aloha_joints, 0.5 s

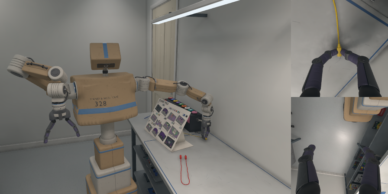R joints 145 42 -131 119 -71 32 68, 339 -319 270, 0 0 -100, 0 100 0, 126, tips 0 -74 146, 0 74 147. L joints 75 71 -101 45 -67 14 -6, 289 677 19, 1 0 -100, -28 96 0, 4, tips 0 10 144, 0 -11 145. Torso joints 516. Base. Camera 1306 -363 699, -86 44 -25, 46 89 0
[1.312, 1.241, -1.758, 0.787, -1.171, 0.248, -0.106, 0.03, 0.000, 0.010, 0.144, 0.000, -0.011, 0.145, 2.523, 0.729, -2.282, 2.068, -1.244, 0.565, 1.188, 1.00, 0.000, -0.074, 0.146, 0.000, 0.074, 0.147, 0.516, 0.000, 0.000, 0.000]

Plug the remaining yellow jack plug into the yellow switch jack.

[1.561, 1.703, -1.576, 1.467, -1.405, -0.025, 0.089, 0.00, 0.000, -0.025, 0.119, 0.000, 0.038, 0.102, 2.532, 0.728, -2.281, 2.064, -1.250, 0.575, 1.182, 1.00, 0.000, -0.074, 0.146, 0.000, 0.074, 0.147, 0.512, 0.000, 0.000, 0.000]
